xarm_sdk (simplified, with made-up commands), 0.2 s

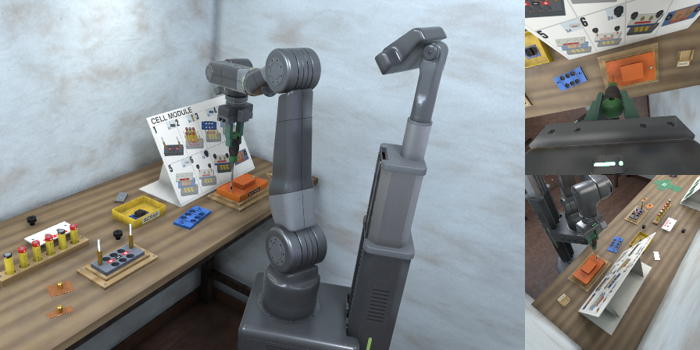R 315 -372 1033, 0 0 -100, -53 -85 0, 31. Base. Camera 15 1059 1587, 12 -90 -41, -98 -17 8
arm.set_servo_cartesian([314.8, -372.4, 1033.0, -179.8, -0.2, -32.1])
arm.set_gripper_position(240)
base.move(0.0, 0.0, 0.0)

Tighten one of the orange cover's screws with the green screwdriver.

arm.set_servo_cartesian([314.6, -372.5, 1035.4, -180.0, -0.1, -32.3])
arm.set_gripper_position(166)
base.move(-0.1, 0.0, 0.0)
